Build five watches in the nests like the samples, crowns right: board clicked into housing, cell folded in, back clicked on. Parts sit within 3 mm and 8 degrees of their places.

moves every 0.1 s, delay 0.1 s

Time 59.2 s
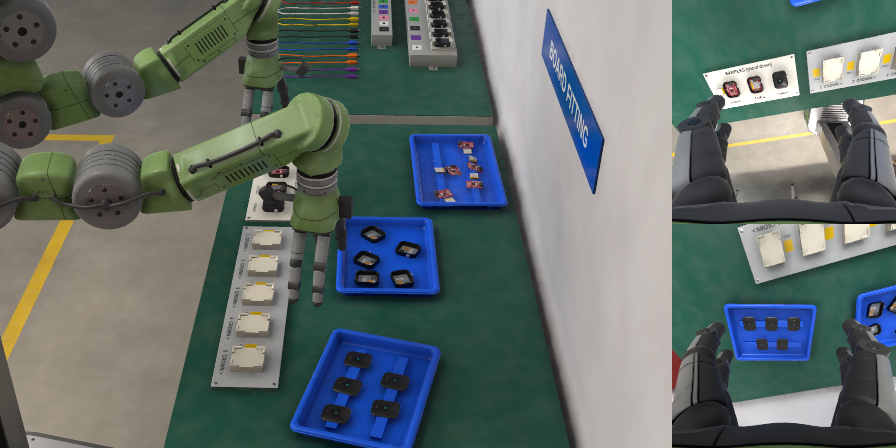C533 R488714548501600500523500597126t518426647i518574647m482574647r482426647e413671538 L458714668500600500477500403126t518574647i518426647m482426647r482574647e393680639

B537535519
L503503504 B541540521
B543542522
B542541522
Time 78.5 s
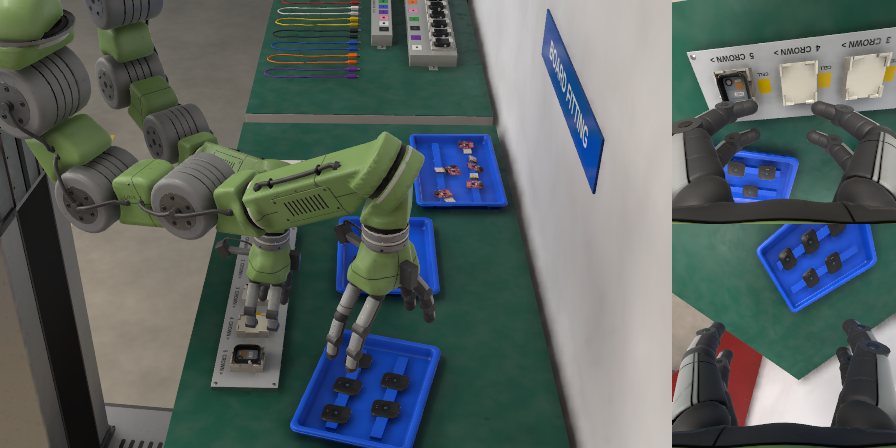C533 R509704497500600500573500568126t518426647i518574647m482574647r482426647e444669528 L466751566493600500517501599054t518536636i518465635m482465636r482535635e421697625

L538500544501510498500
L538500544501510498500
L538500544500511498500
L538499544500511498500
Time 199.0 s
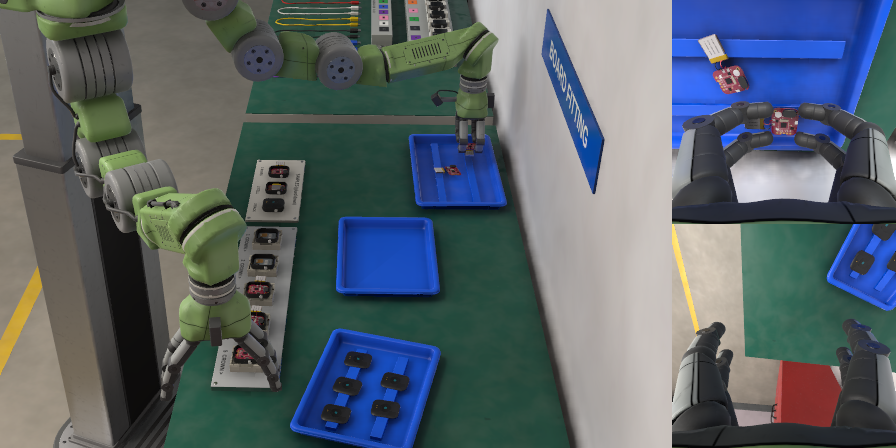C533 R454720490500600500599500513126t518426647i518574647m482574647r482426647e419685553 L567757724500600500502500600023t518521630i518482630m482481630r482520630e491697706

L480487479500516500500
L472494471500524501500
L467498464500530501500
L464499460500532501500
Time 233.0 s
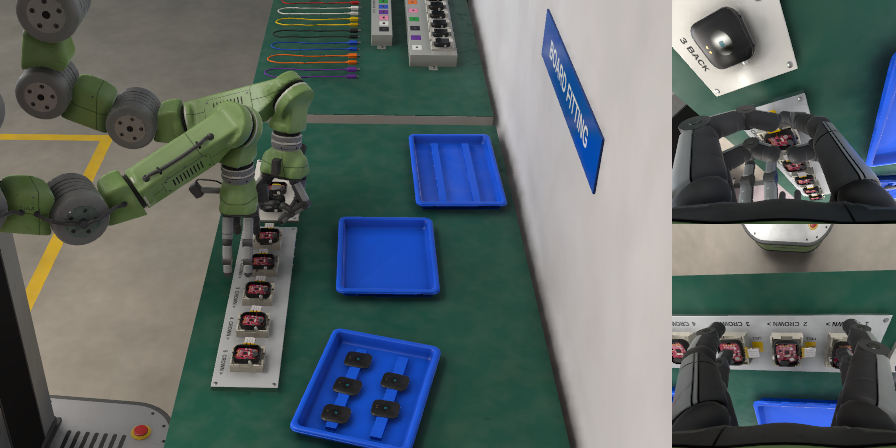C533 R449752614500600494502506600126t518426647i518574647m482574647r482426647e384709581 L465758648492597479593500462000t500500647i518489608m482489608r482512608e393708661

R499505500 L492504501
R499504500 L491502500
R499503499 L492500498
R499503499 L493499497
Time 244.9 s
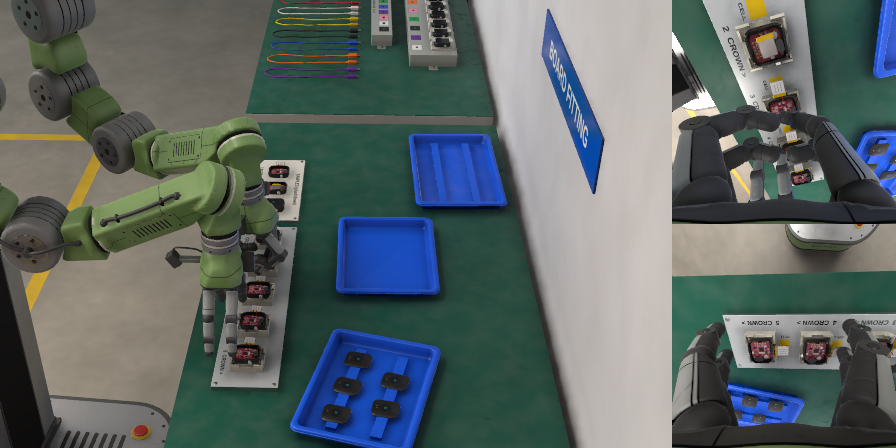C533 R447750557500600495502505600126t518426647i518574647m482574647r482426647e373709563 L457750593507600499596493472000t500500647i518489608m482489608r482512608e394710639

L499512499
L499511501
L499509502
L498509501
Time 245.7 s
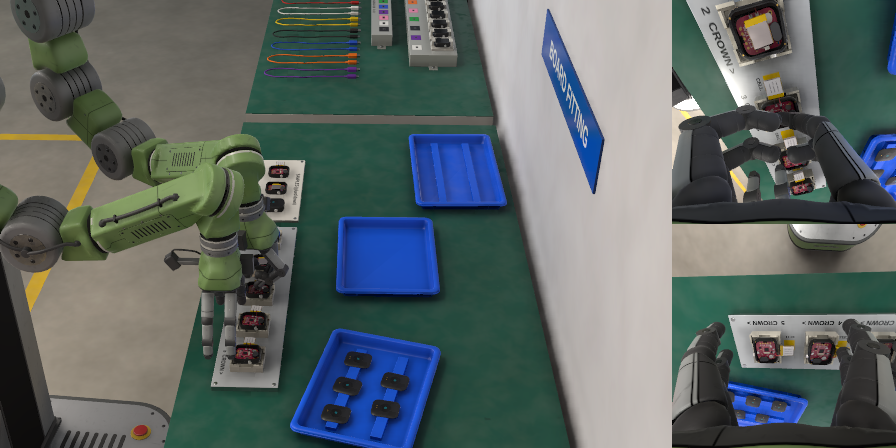C533 R447750556500600495502505600126t518426647i518574647m482574647r482426647e373709562 L458756592509600497596491472000t500497645i518489608m482489608r482512608e393713639

L495516503
Lt500506503
Lt500506504
Lt500507504
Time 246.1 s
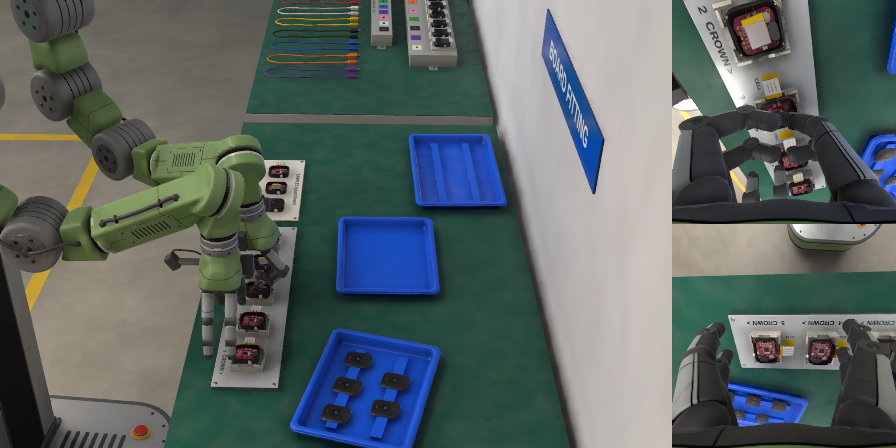C533 R447750556500600495502505600126t518426647i518574647m482574647r482426647e373709562 L458757592509600497596491472000t500496644i518489608m482489608r482512608e393713639

Lt500508505
Lt500509505
R501500501 Lt500509506
Lt500510506
Lt501511506
Lt501512506
hold
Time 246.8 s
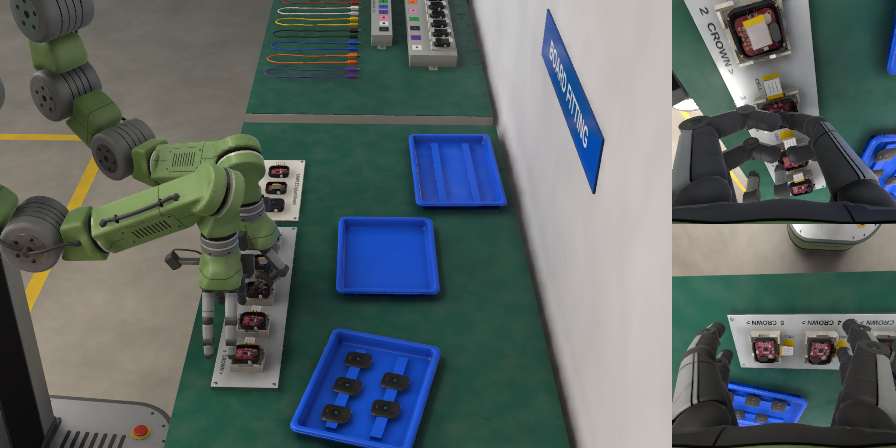C533 R447750556500600495502505600126t518426647i518574647m482574647r482426647e373709562 L458756592509600497596491472000t500497645i518489608m482489608r482512608e393713639

L495512502t501513506
L495505501
L497499501500501502500t502513506
L499495501
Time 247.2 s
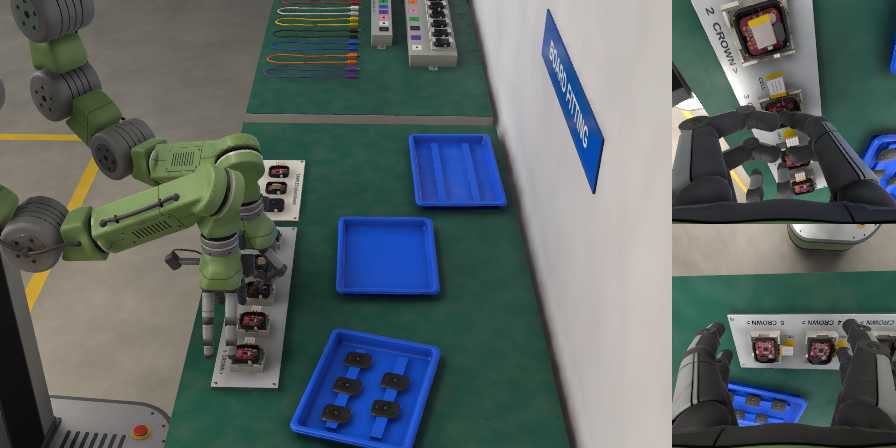C533 R447750556500600495502505600126t518426647i518574647m482574647r482426647e373710562 L457756592507600497596492472000t500500648i518489608m482489608r482512608e393713639

R499499503 L503493504498501502500t501509503
R499499507 L507492510496502503500t500506501
R499500513 L511494517494504504500t500504501
R500501520 L513498522492505506500t499502500
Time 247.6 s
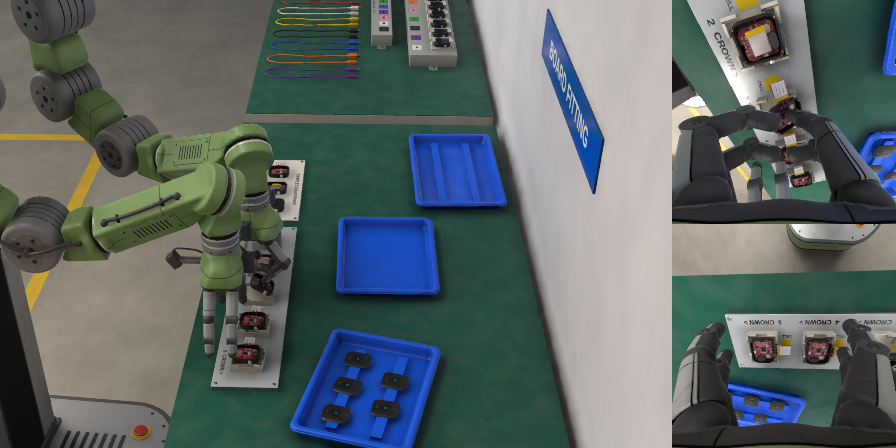C533 R447750558500600495502505600126t518426647i518574647m482574647r482426647e373709563 L459753594503600493595495470005t501510651i518489608m482489608r482512608e395711640

R500501523 L512502522491505507500t499493497
R500501522 L509508520491505507500t499490496
R500502520 L505511515493504505500t500491496
R499505517 L500512510t500495498
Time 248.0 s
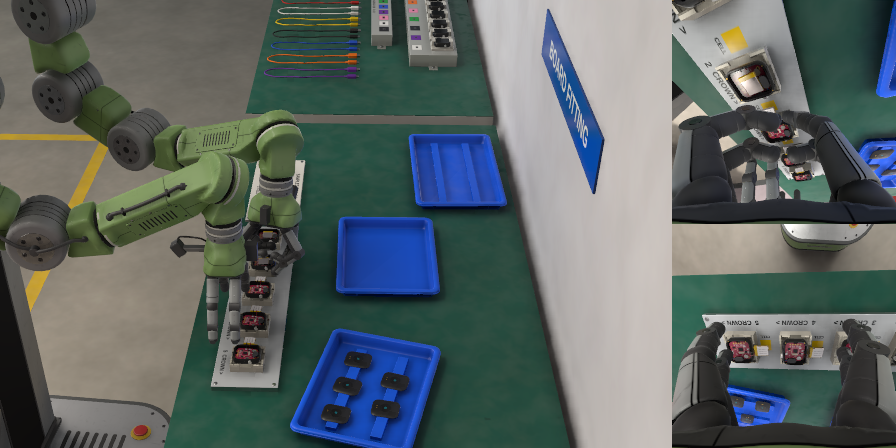C533 R448751568500600494502506600126t518426647i518574647m482574647r482426647e373710565 L464755603492598480593500463000t500503648i518489608m482489608r482512608e399711645

R499506512 L497511505
R499506506 L494510503
R499506503 L493507502
R499505501 L492503501
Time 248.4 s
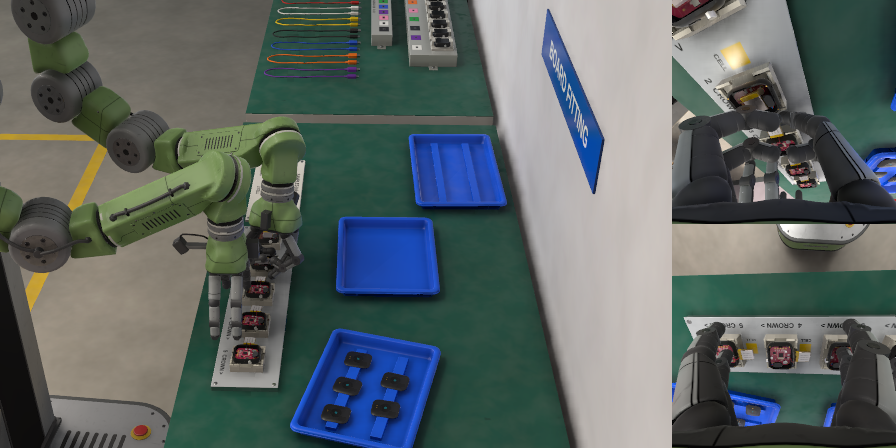C533 R447754572500600495502505600126t518426647i518574647m482574647r482426647e374712566 L462760605491597479593500462000t500500647i518489608m482489608r482512608e398713647

R499504500 L491501500
R499503500 L492500498
Rm500499500 L494498497
L496495497
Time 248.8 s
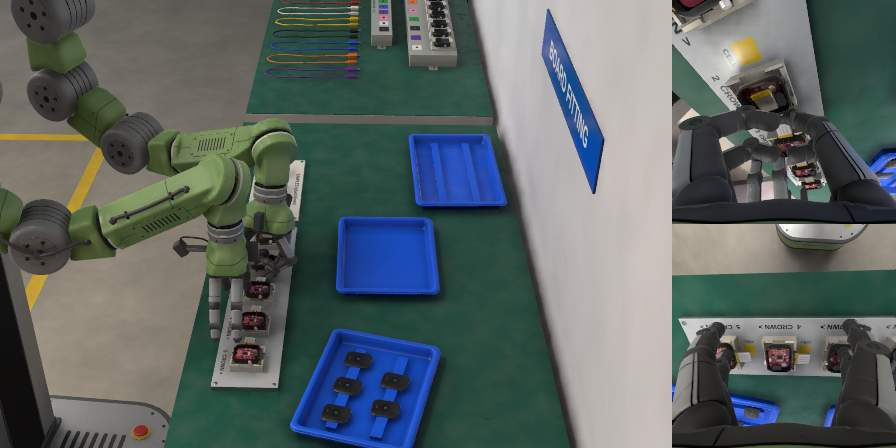C533 R447755572500600495502505600126t518426647i518574647m482575646r482426647e374713566 L459761605492597479593500462000t500500647i518489608m482489608r482512608e395715648

Rm500498500 L498492497
L499491497
L499490496t498501500
Rm500499501 L499490494t498503500
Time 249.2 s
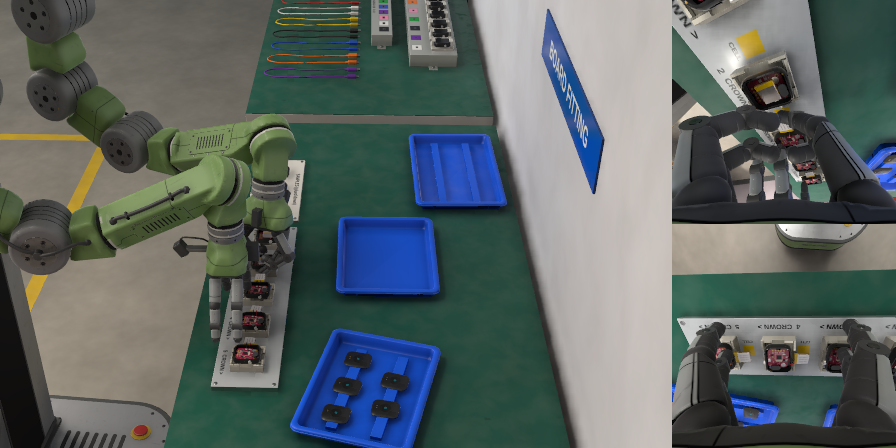C533 R448755572501600496502504600126t518426647i518574647m482574646r482426647e373713566 L459758604492597479593500462000t502498646i518489608m482489608r482512608e395714648

L499491491t497504501
L498493489
R499501499 L499495490t500501500
R499498500 L499497491t501501500
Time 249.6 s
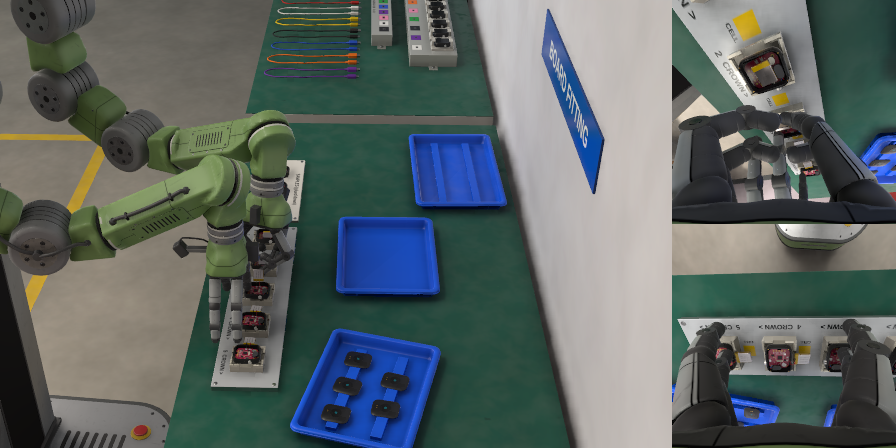C533 R448755572500600496502504600126t518426647i518574647m482575646r482426647e373713566 L458754600492597479593500462000t499501647i518489608m482489608r482512608e396712646

R499495499m500497502 L499499491t501501501
R499493496 L499500491t501499500
R499492490m500499500 L499501492
R498492485m500500499 L499501492
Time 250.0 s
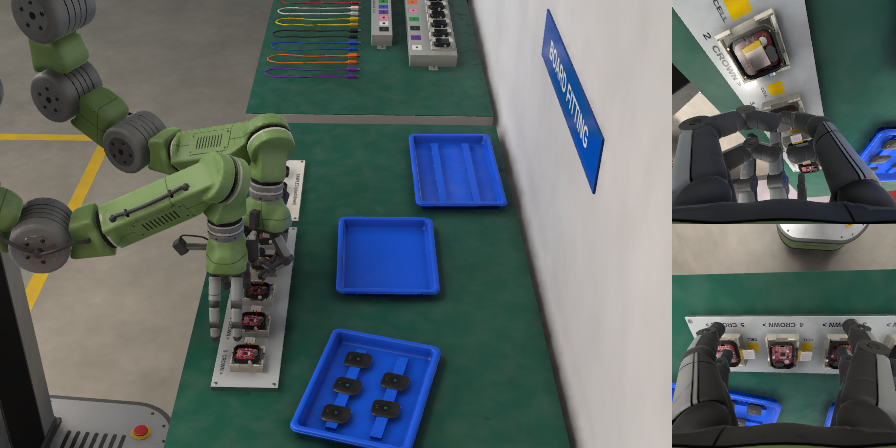C533 R448753571500600495502505600126t518426647i518574647m482573648r482426647e374712566 L458754596491597479593500462000t500501647i518489608m482489608r482512608e397712644

R498494484m500501499 L499502491
R498496483 L499503492
R499497484 L499503495
R499498485
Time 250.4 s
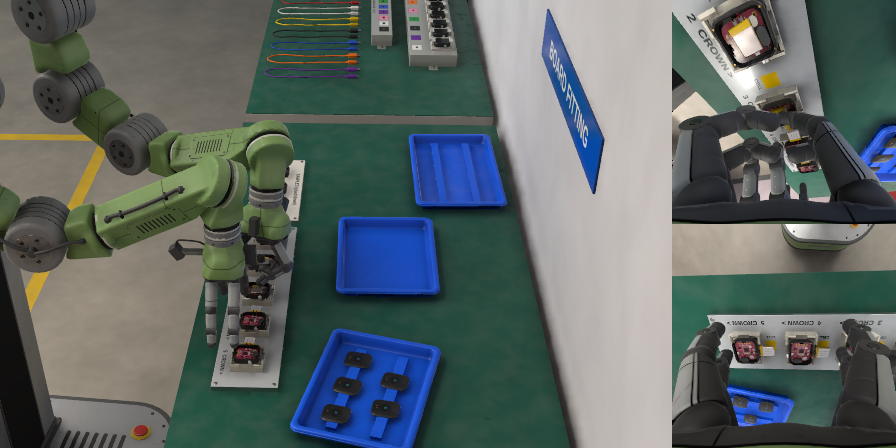C533 R447751563500600495502505600126t518426647i518574647m482574647r482426647e373710564 L459755593491597479593500462000t501499646i518489608m482489608r482512608e398712642

R499499487 L498499500501499499500t499502501
R499499490 L498495500503498497500
R499499493 L498490499505497496500t499502501
R499499496 L498487497507496495500
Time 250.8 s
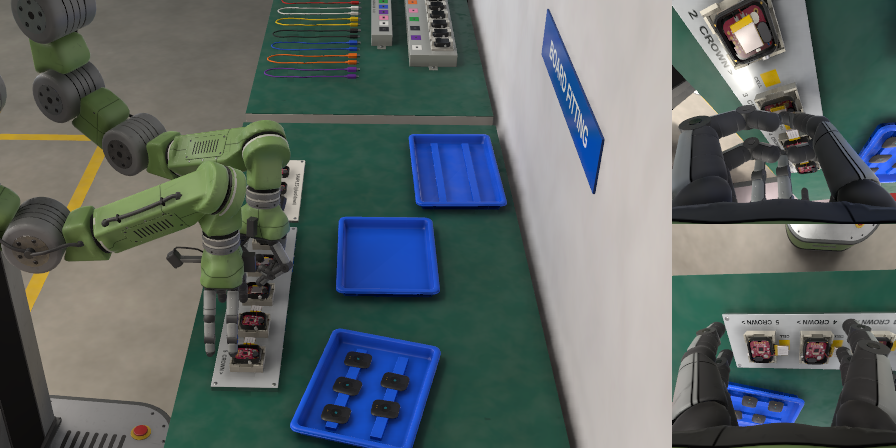C533 R447751558500600495502505600126t518426647i518574647m482574647r482426647e373710563 L458754592495598482593498464000t500500647i518489608m482489608r482512608e397712642

R499499497 L497488496508495494500
R499499498 L497489495508495493500t501499500
R499499499 L497491496507496494500
L497495497505497497500
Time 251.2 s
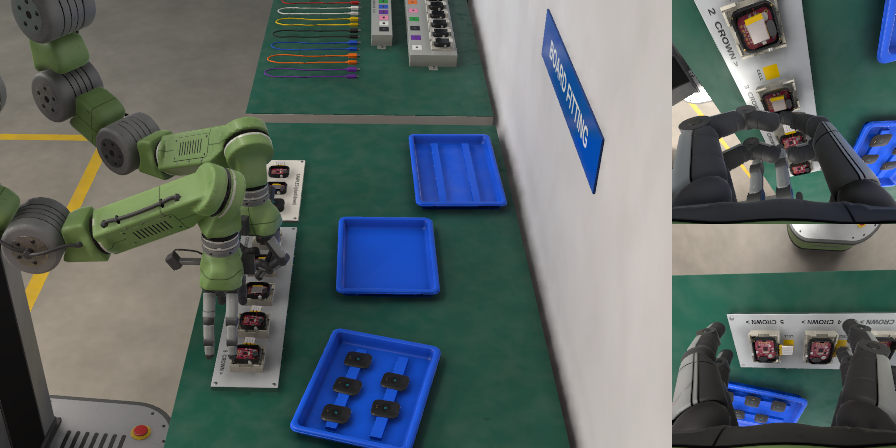C533 R447750556500600495502505600126t518426647i518574647m482574647r482426647e373710563 L458749590505600494595494470000t500500647i518489608m482489608r482512608e396710639

R499500500 L498497498503498498500
hold
hold
hold
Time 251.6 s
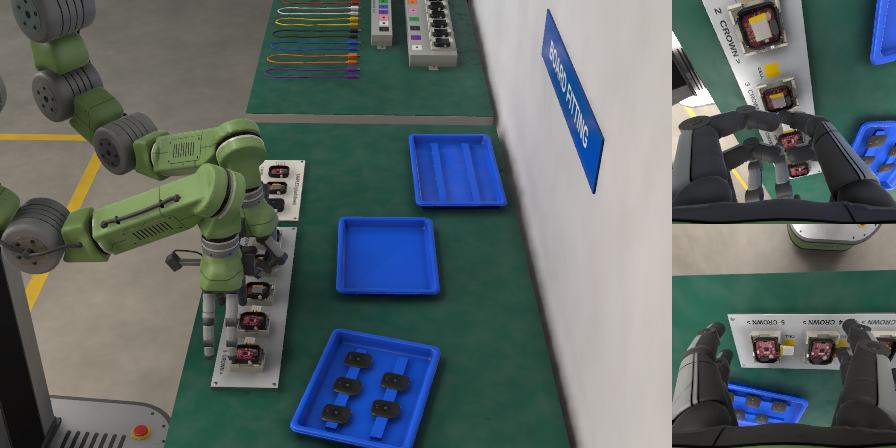C533 R447751556500600495502505600126t518426647i518574647m482574647r482426647e373710562 L458748590507600498596492472000t500500647i518489608m482489608r482512608e395709637

R499499501
hold
R498499501 L499500502
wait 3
R499499493 L499500494
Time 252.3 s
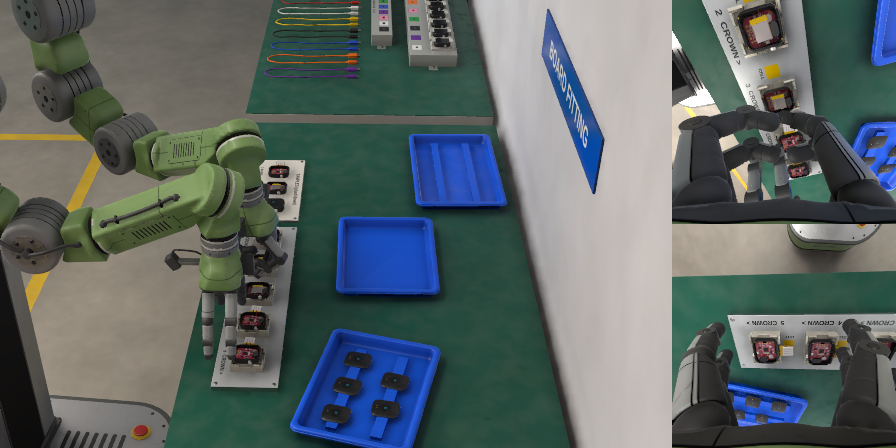C533 R447750556500600495502505600126t518426647i518574647m482574647r482426647e373710563 L457748590507600498596493472000t500500647i518489608m482489608r482512608e395709637

R499499484 L499500487
R498499473 L498500477
R498500464 L497501470501500501500
R498500464 L497501468
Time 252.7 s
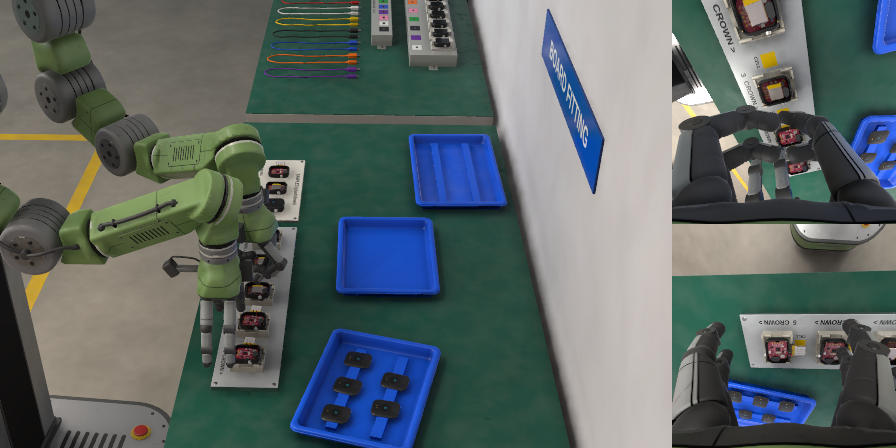C533 R447750550500600495502505600126t518426647i518574647m482574647r482426647e373710561 L457749584507600498596493472000t500500647i518489608m482489608r482512608e397708633

R498500469 L498502470
R499499479 L498506479
R499499489 L498511488
R498499496 L498512495
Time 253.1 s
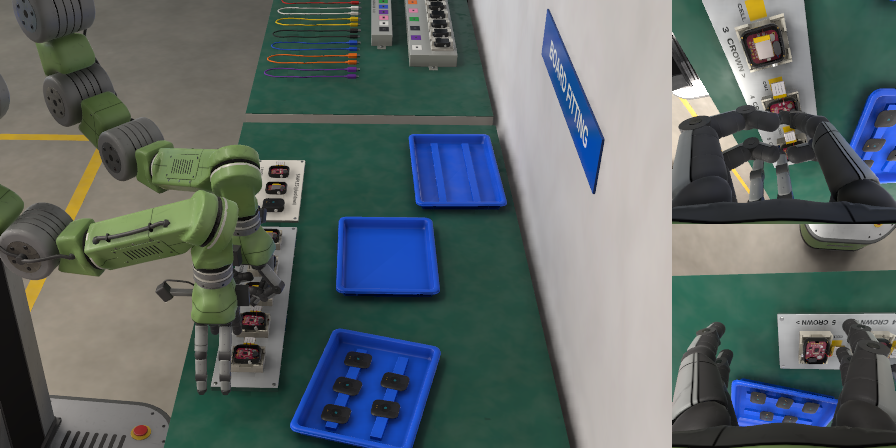C533 R447751536500600495502505600126t518426647i518574647m482574647r482426647e375709558 L457751572506600499596494472000t500500647i518489608m482489608r482512608e400705625

L499512500
L499511502
R500499501 L499509502
L498510502t500501500
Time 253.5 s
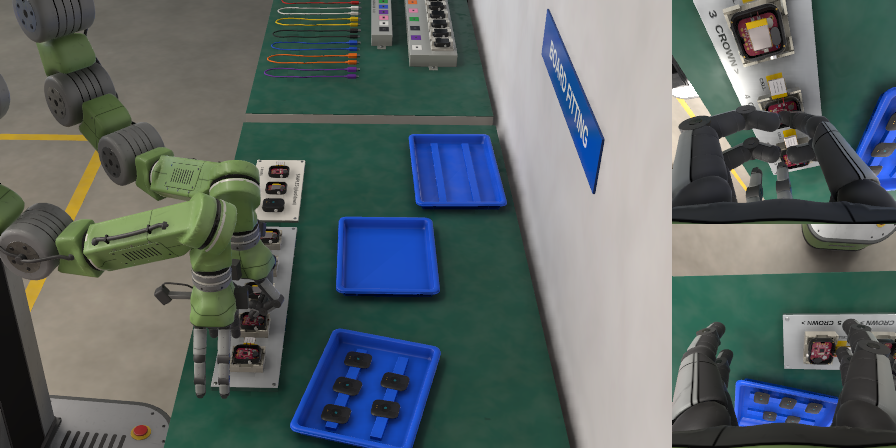C533 R446751534500600495502505600126t518426647i518574647m482574647r482426647e375709557 L457756570506600499596494472000t500499647i518489608m482489608r482512608e399708625

L497513502
L496515503t500503501
L496517503t500504502
hold
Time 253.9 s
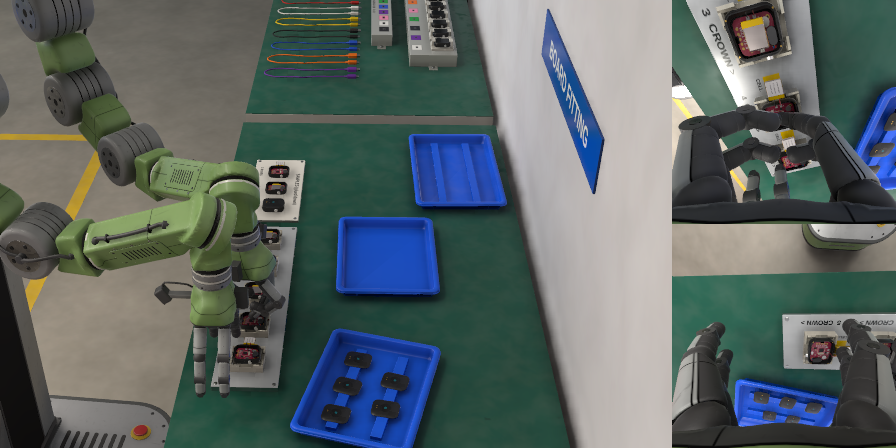C533 R446750535500600495502505600126t518426647i518574647m482574647r482426647e375709557 L457756570508600498596492472000t500497645i518489608m482489608r482512608e399708625

Lt500504503
hold
Lt500505504
Lt500506504
Lt500507505
Lt500508505
Lt500509505
L494516503t500511506
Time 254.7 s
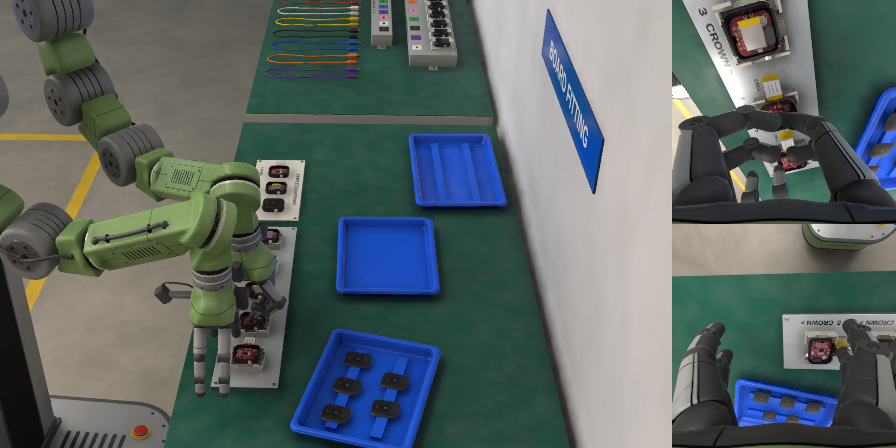C533 R446750535500600495502505600126t518426647i518574647m482574647r482426647e375709557 L458757570508600498596492472000t500496644i518489608m482489608r482512608e400708625

R501500499 L494516503t500512506
hold
Lt500513507
L495512503
L495505502t501514507
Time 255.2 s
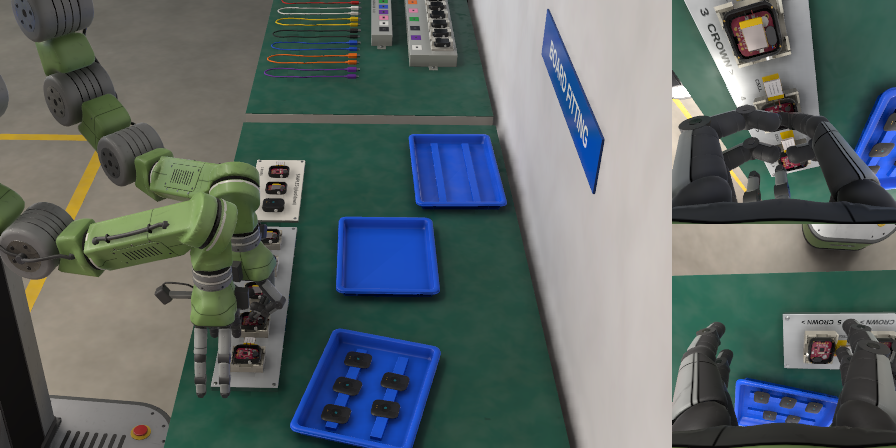C533 R447750535500600495502505600126t518426647i518574647m482574647r482426647e375709557 L457757570508600498596492472000t500496645i518489608m482489608r482512608e400708625

L496500501t501514506
L498496501499500501500t501513505
R499499503 L503493504497501502500t500512504
R499499508 L507492510496503503500t500505501
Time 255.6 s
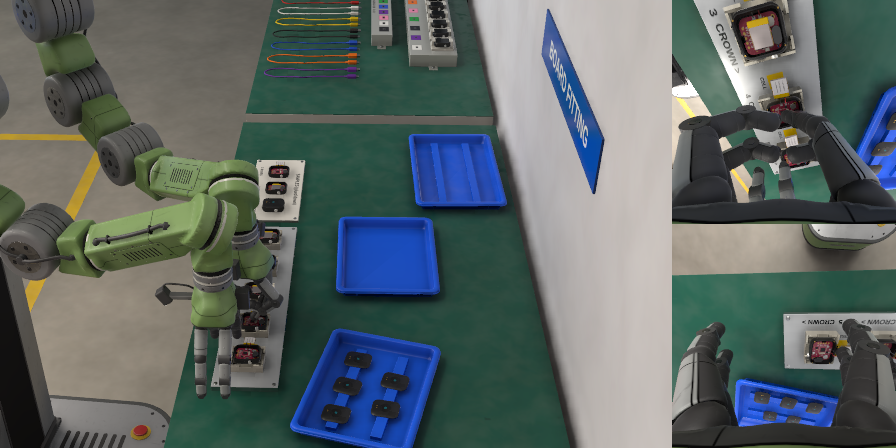C533 R447751534500600495502505600126t518426647i518574647m482574647r482426647e375709557 L456755570506600498596494472002t500507650i518489608m482489608r482512608e399708625

R499499514 L511494518494504504500t500504501
R499500520 L513499523492505506500t500502500
R500501523 L512503524491505506500t500495498
R500502523 L509507521491505506500t500491496
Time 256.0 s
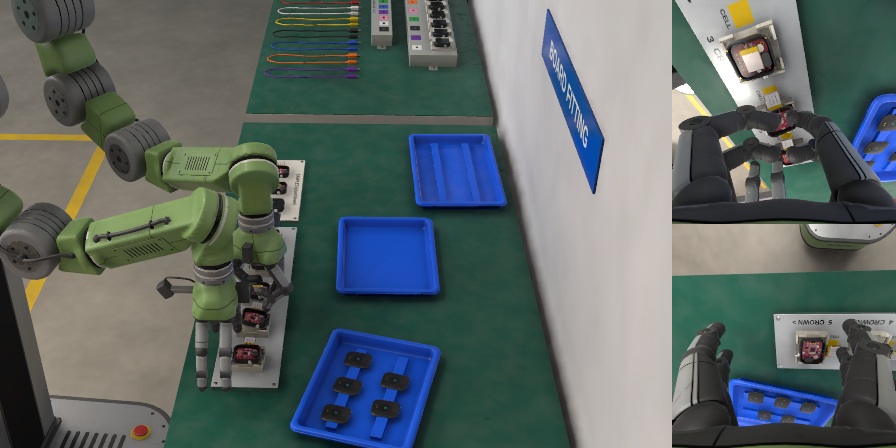C533 R447751539500600494502505600126t518426647i518574647m482574647r482426647e374710559 L461753576499599489594497467006t500511651i518489608m482489608r482512608e402708630

R499502521 L505511516494504505500t500491496
R499504517 L500512509497502503500
R499506512 L496511505
R499507507 L494510503
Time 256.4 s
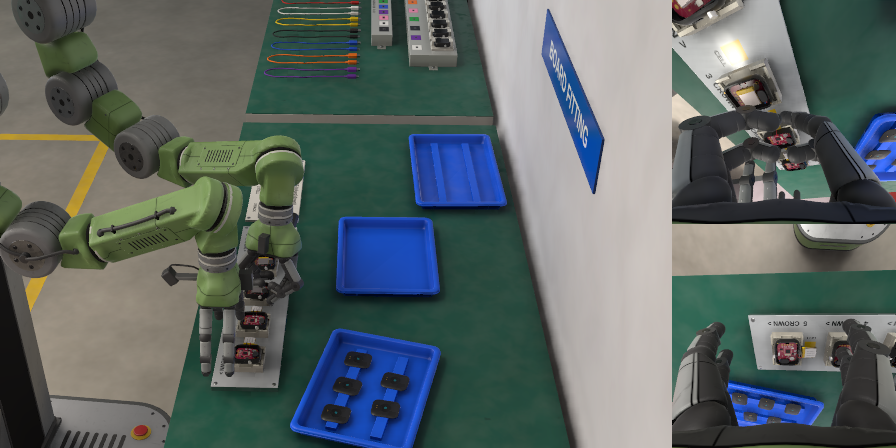C533 R447752548500600494502506600126t518426647i518574647m482574647r482426647e373711561 L463758583491597479593501462000t500501647i518489608m482489608r482512608e404710636

R499506503 L493506502
R500504501 L491503502
R500503501 L491501501
R499503501 L492500499
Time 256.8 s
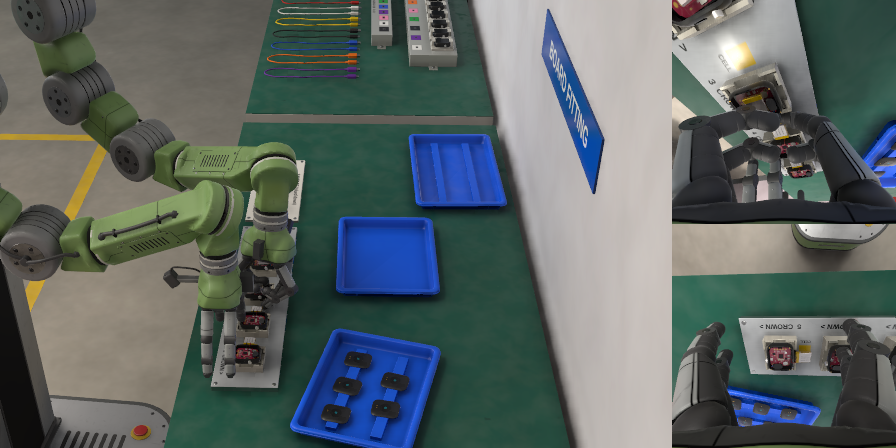C533 R447755550500600495502505600126t518426647i518574647m482574647r482426647e373713561 L460761583491597479593501462000t500500647i518489608m482489608r482512608e402712637

L494498498
L497495497
L499492497
L499491498t499500500
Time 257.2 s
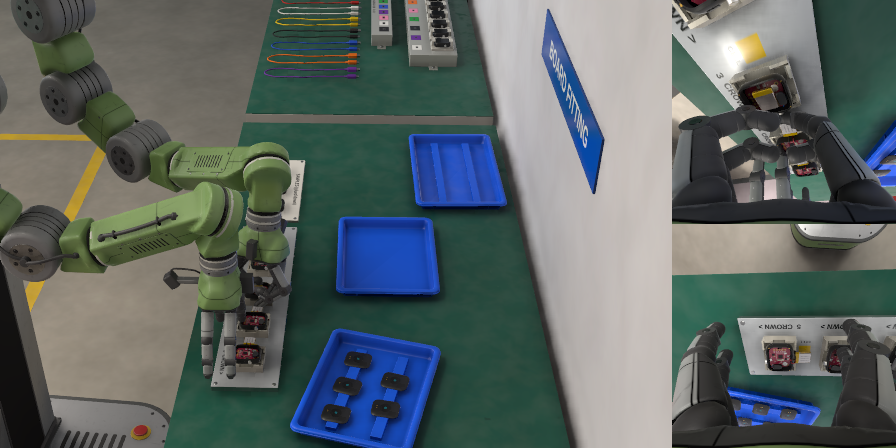C533 R447755550501600495502505600126t518426647i518574647m482574646r482426647e373713561 L458760583491597480593501462000t501500647i518489608m482489608r482512608e400713637

L499490497
R498502500 L499490494
L499491492t498503501
L498493489
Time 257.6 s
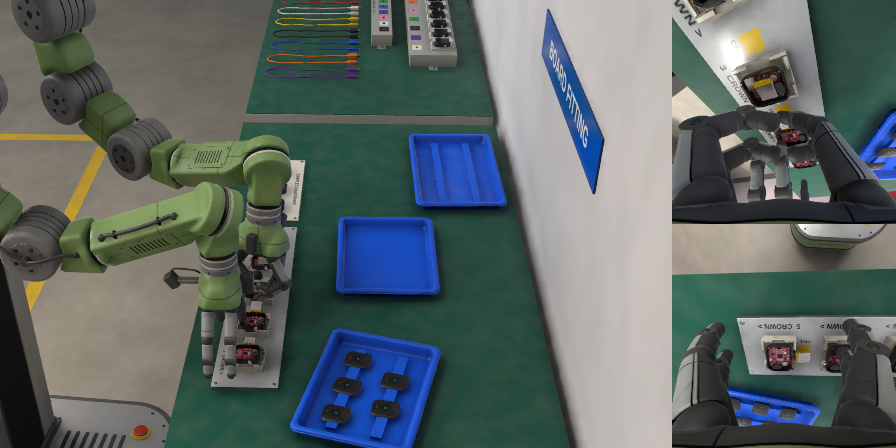C533 R447755550501600495502505600126t518426647i518574647m482574646r482426647e373713561 L458756582491597480593500462000t501497646i518489608m482489608r482512608e401711636

R499501501m500499501 L499496489
R499498501 L499497491
R498495499 L499498493t501499500
R498493496m500498501 L499500493
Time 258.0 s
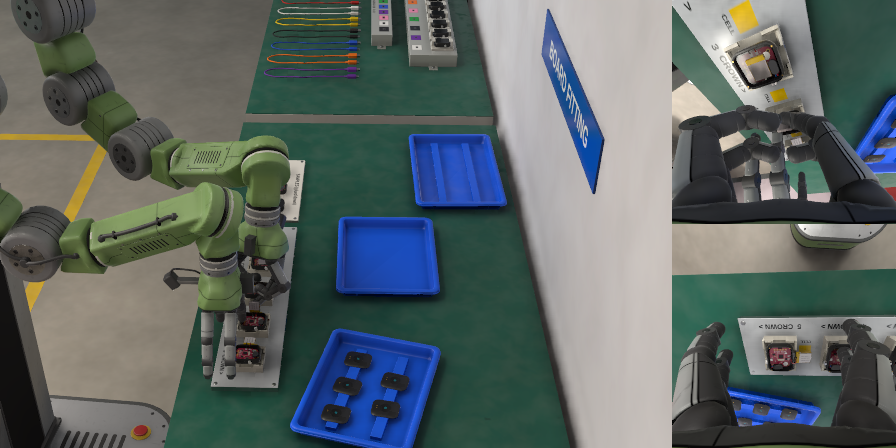C533 R447755550500600496502504600126t518426647i518574647m482575647r482426647e373713561 L458754577491597480593501462000t499501647i518489608m482489608r482512608e402710634

R499492491m500499500 L499501492
R499492486 L499501491
R499494484m500501499 L499502492
R499496484 L499503493
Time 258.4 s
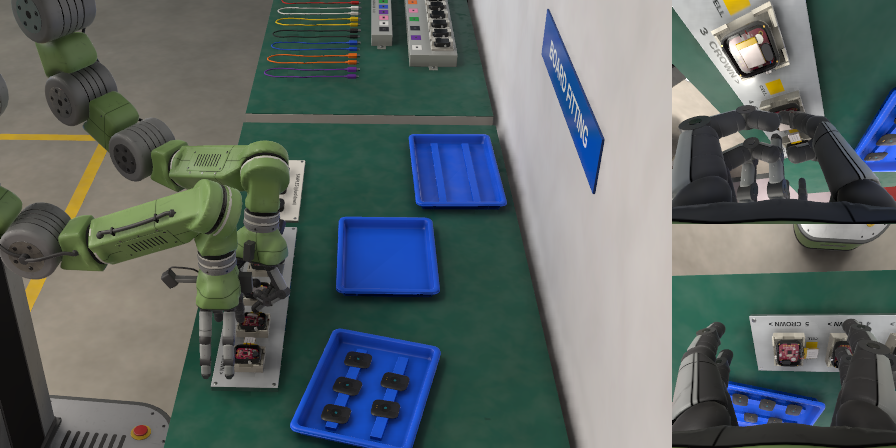C533 R447752546500600495502505600126t518426647i518574647m482573647r482426647e373711560 L458755573491597480593501462000t500499647i518489608m482489608r482512608e403709631

R499497484 L499503495
R499498485 Lt500502500
R499498488 L498500500501499499500
R499498490 L498496500503498497500t499503501
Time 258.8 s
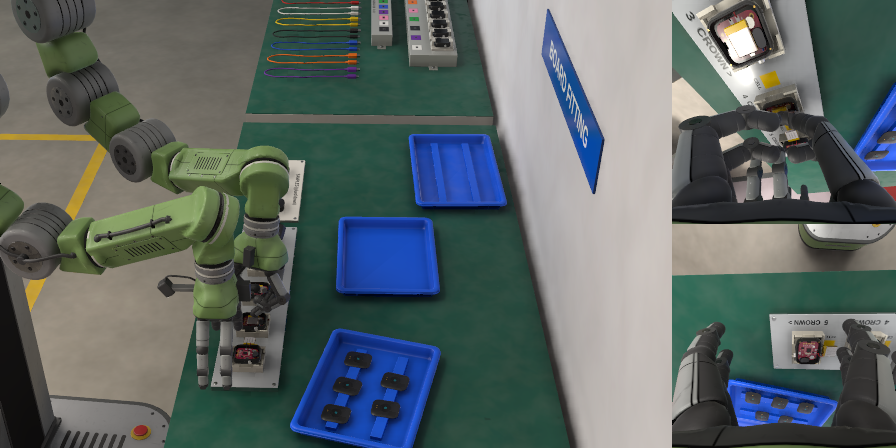C533 R447751539500600495502505600126t518426647i518574647m482574646r482426647e375710558 L458755571491597479593501462000t501498646i518489608m482489608r482512608e404709630

R499499493 L498491499505497496500t499503501
R499499496 L498487498507496494500t500501501
R499499498 L497486497508495493500t500499500
R499499499 L497488496509495494500
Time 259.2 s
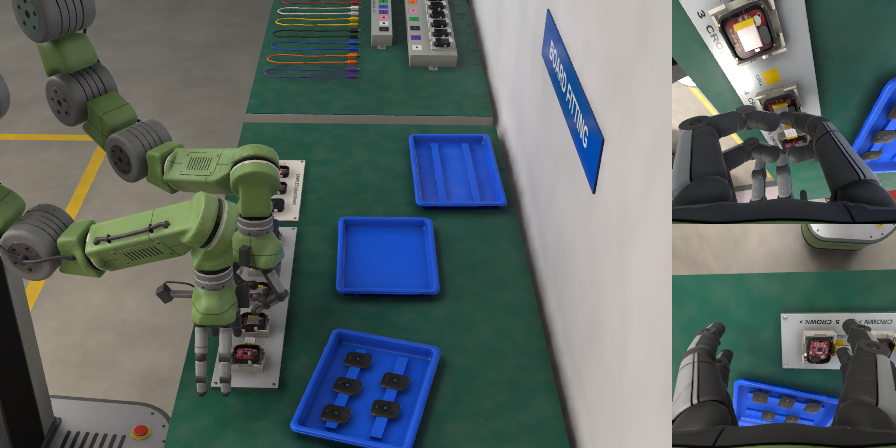C533 R447751535500600495502505600126t518426647i518574647m482574646r482426647e375710558 L458752570498599486594498466000t500501647i518489608m482489608r482512608e402707628

L498491496507496495500
R499500500 L498495497505497496500
L498498499503498498500
L499498500
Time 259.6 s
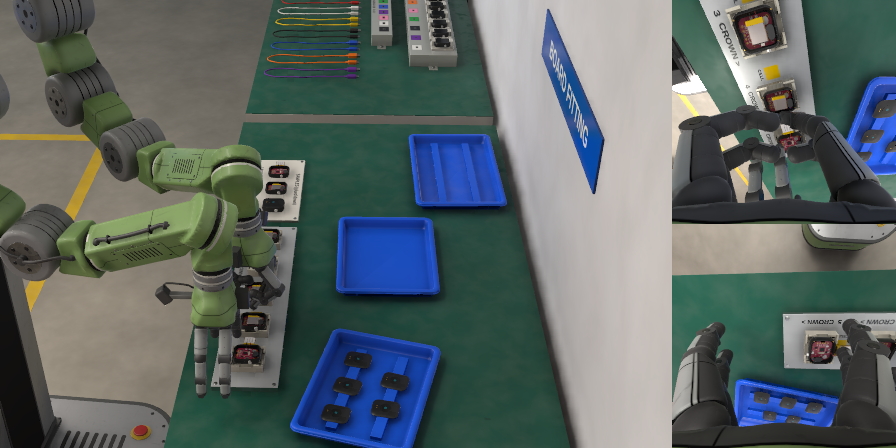C533 R447751534500600495502505600126t518426647i518574647m482574646r482426647e375710557 L457749568506600497596494472000t500500647i518489608m482489608r482512608e401704624

hold
L499499501
hold
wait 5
R498499494 L499500495
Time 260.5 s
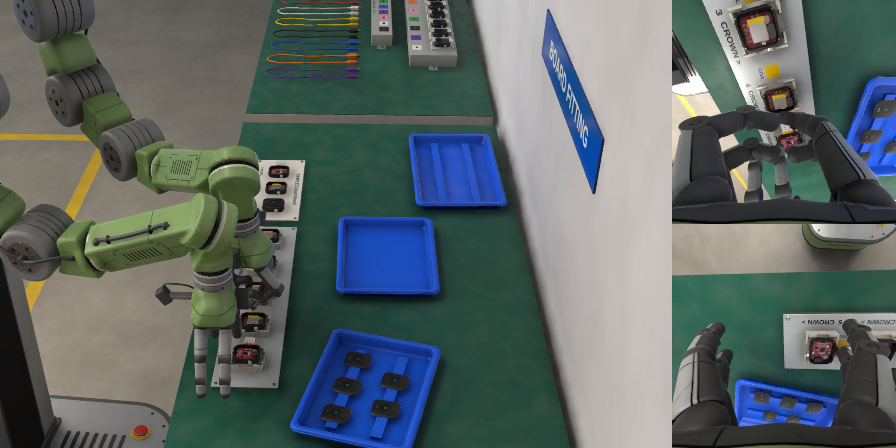C533 R447751534500600495502505600126t518426647i518574647m482574646r482426647e375710557 L457748568506600498596493472000t500500647i518489608m482489608r482512608e401704623

R498498484 L498500488
R497499472 L497500478
R497499464 L497500470
R498499464 L497501468
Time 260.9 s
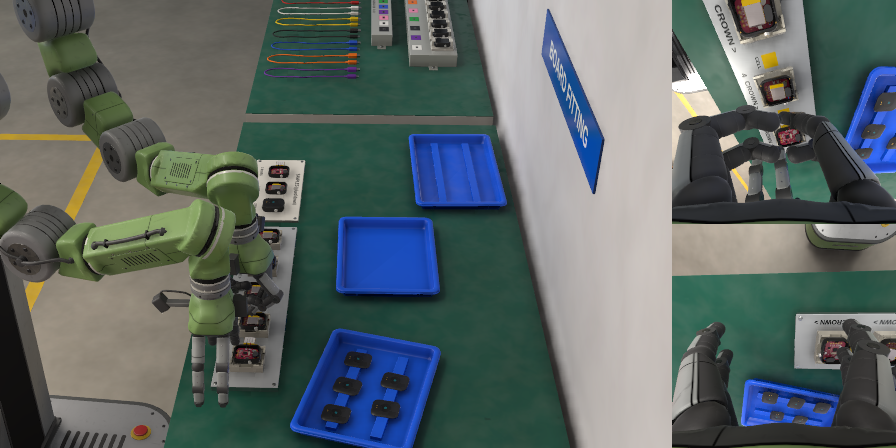C533 R446750527500600495502505600126t518426647i518574647m482574646r482426647e376709555 L457749562506600498596494472000t500500647i518489608m482489608r482512608e402702619

R498499470 L496501471
R497499480 L497505479
R498498489 L498511488
R499498496 L499513496
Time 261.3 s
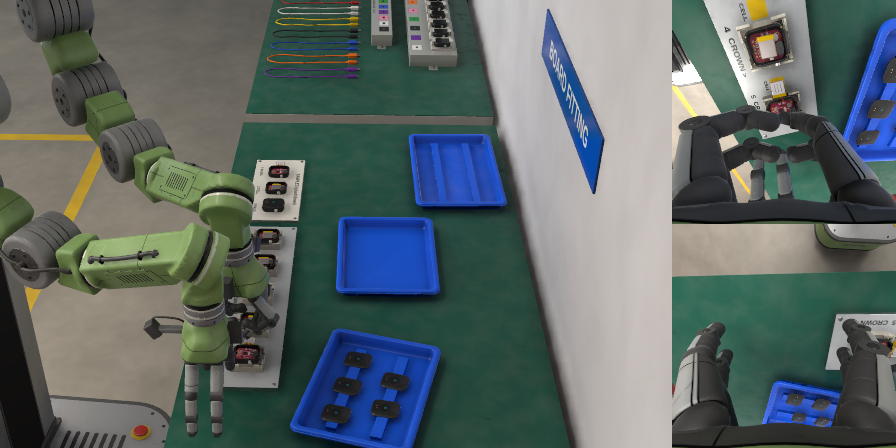C533 R446751514500600495502505600126t518426647i518574647m482574646r482426647e379708551 L456750550506600499596494472000t500500647i518489608m482489608r482512608e404697611

L499512500
R499499501 L499511502
L498509502
L498509502
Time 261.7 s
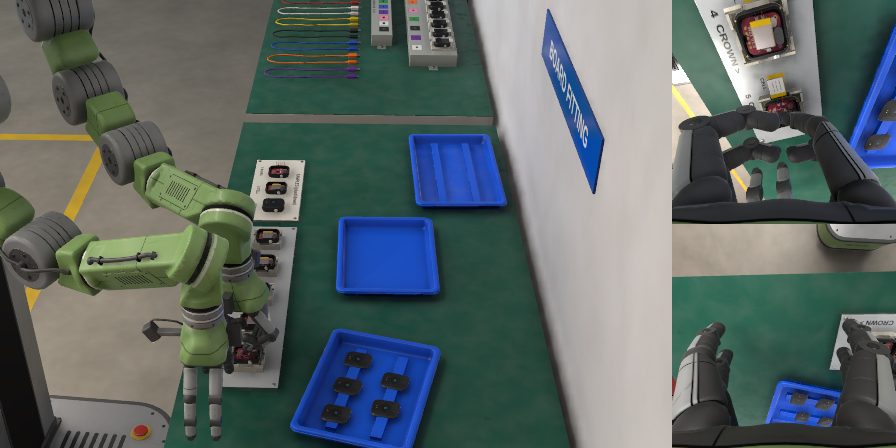C533 R446750512500600495502505600126t518426647i518574647m482574646r482426647e379708550 L456756548506600498596494472000t500499647i518489608m482489608r482512608e404698610

L497512502
L496515503t500503501
L496517503t500504502
L495517504t500505503
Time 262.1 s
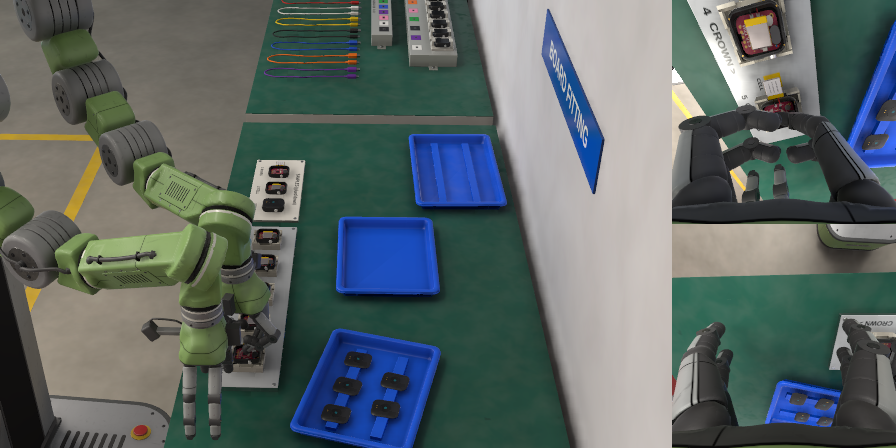C533 R446750513500600495502505600126t518426647i518574647m482574646r482426647e379708550 L457756548508600497596492473000t500497645i518489608m482489608r482512608e404699610

Lt500505503
L494515504
Lt500506504
hold
Lt500507505
Lt500508505
R500500499 Lt500509505
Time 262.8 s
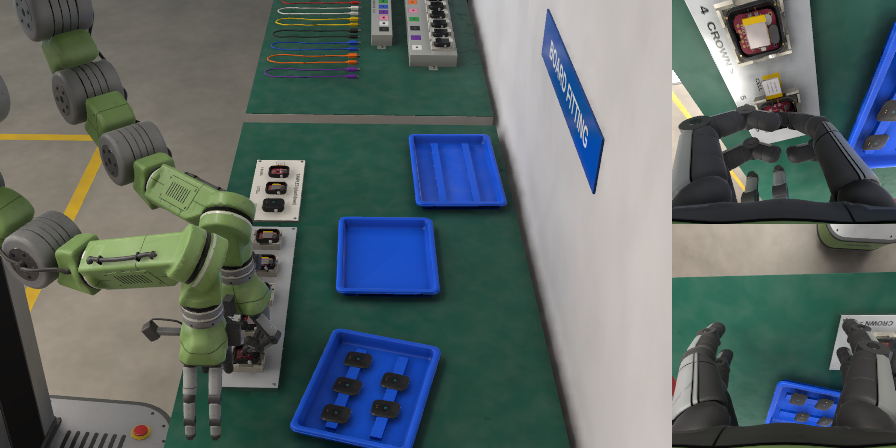C533 R446750513500600495502505600126t518426647i518574647m482574646r482426647e380708550 L457757548508600497596492472000t500496644i518489608m482489608r482512608e404699610

Lt500510506
Lt501511506
hold
Lt501513506
L495512503
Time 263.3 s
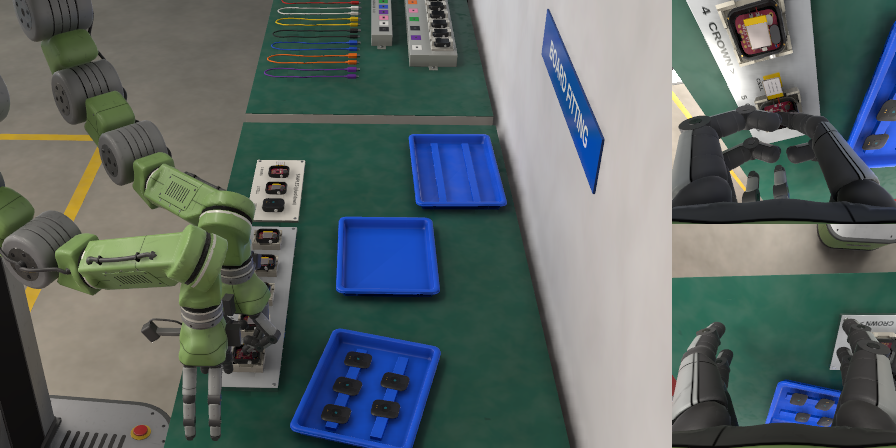C533 R446750512500600495502505600126t518426647i518574647m482574646r482426647e380708550 L457756548508600497596492472000t500497645i518489608m482489608r482512608e404699610

L495505502t500513507
L496499501t500513506
L499495501499501501500t500512505
R500499504 L502493505497502502500t500509503
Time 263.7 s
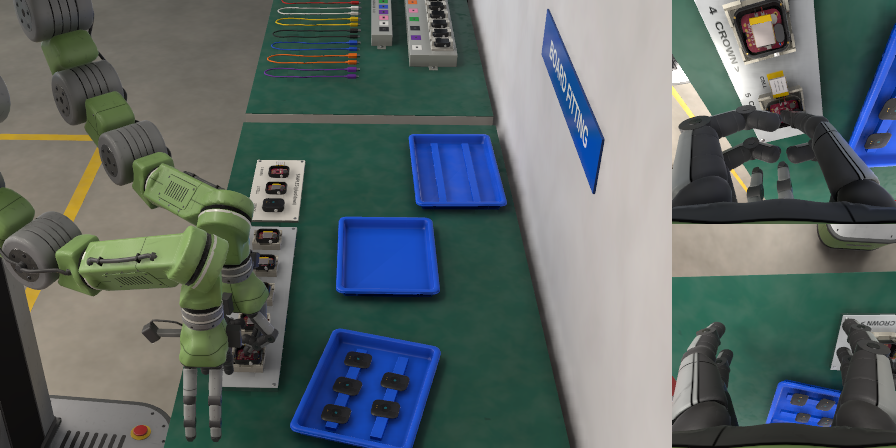C533 R446751512500600495502505600126t518426647i518574647m482574646r482426647e380708550 L455755548506600498596493472000t500505650i518489608m482489608r482512608e404698610

R499499509 L507492511495503503500t500502500
R499499514 L511494518494504504500
R499499520 L512498523492504506500t500493497
R500500523 L511502523491505506500t500491496
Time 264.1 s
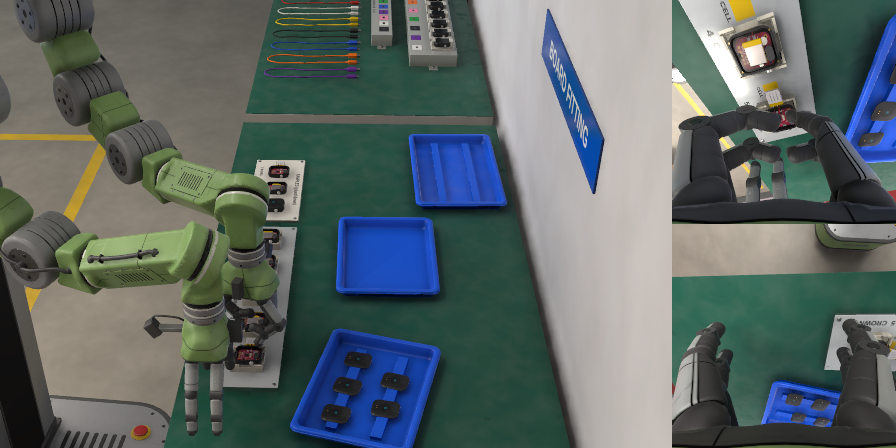C533 R446751516500600495502505600126t518426647i518574647m482574646r482426647e379708551 L459753553501599490595496468004t500509651i518489608m482489608r482512608e406700614

R500501522 L509507520492505506500
R499503520 L505511515494504505500t500496498
R499505517 L500513509497502503500
R499506513 L497512506
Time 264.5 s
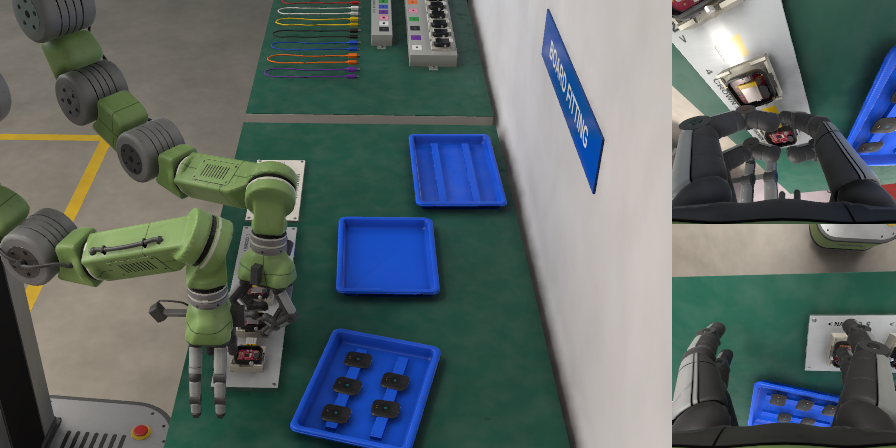C533 R446752525500600494502506600126t518426647i518574647m482574646r482426647e376710555 L462757560492598480593500462000t500501647i518489608m482489608r482512608e409704622

R500506508 L495509504
R500506504 L493506503
R499505501 L491503502
R499503501 L491500501
